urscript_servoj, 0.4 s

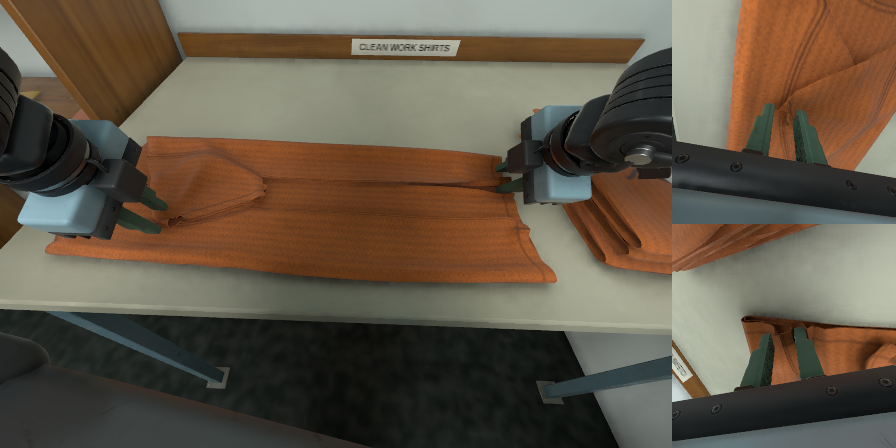R joints 144 45 -104 112 -109 67 -27, 606 -186 848, 54 8 -84, -82 -14 -55, 24. L joints -17 107 69 141 90 -86 165, 413 304 863, 31 5 -95, 94 15 31, 23. Torso joints 244. Base. Head 12 52. Camera 236 15 1137, 61 12 -78, 20 -98 0
servoj([2.5174, 0.7901, -1.8205, 1.9608, -1.9018, 1.1670, -0.4704]) # right
rq_move(199) # right
servoj([-0.2903, 1.8680, 1.2011, 2.4563, 1.5646, -1.5064, 2.8844]) # left
rq_move(201) # left
set_torso([0.244])
set_base([0.000, 0.000, 0.0000])
set_head([0.2018, 0.9016])

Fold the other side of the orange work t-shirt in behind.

servoj([2.5698, 0.7643, -1.7769, 1.8941, -1.6406, 1.3099, -0.5924]) # right
rq_move(189) # right
servoj([-0.2574, 1.9163, 1.2151, 2.3372, 1.8088, -1.5820, 2.8031]) # left
rq_move(194) # left
set_base([0.000, 0.000, -0.0002])
set_head([0.2033, 0.9018])
